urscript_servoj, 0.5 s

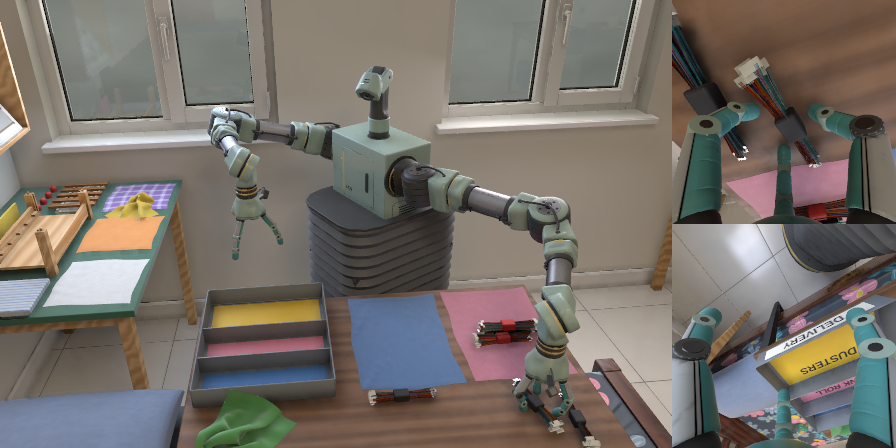R joints 108 20 -101 104 -104 98 141, 450 -41 164, 0 0 -100, 0 100 0, 142, tips 0 -82 147, 71 41 147, -71 41 147. L joints 78 109 -100 74 -104 84 -78, 150 756 16, 0 0 -100, 96 -28 0, 62, tips 0 39 147, 34 -20 147, -34 -19 147. Torso joints 242. Base. Camera 1046 1284 973, -49 -73 -47, -82 57 -2
servoj([1.8913, 0.3447, -1.7597, 1.8134, -1.8185, 1.7136, 2.4670]) # right
rq_move(0) # right
set_thumb([0.000, -0.082, 0.147]) # right
set_index([0.071, 0.041, 0.147]) # right
set_middle([-0.071, 0.041, 0.147]) # right
servoj([1.3602, 1.8944, -1.7394, 1.2884, -1.8155, 1.4653, -1.3532]) # left
rq_move(143) # left
set_thumb([0.000, 0.039, 0.147]) # left
set_index([0.034, -0.020, 0.147]) # left
set_middle([-0.034, -0.019, 0.147]) # left
set_torso([0.242])
set_base([0.000, 0.000, 0.0000])

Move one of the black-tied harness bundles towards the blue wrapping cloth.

servoj([1.3615, 1.8932, -1.7437, 1.2867, -1.8128, 1.4607, -1.3524]) # left
rq_move(163) # left
set_thumb([0.000, 0.032, 0.147]) # left
set_index([0.029, -0.016, 0.147]) # left
set_middle([-0.029, -0.017, 0.147]) # left
set_base([0.000, 0.000, -0.0003])
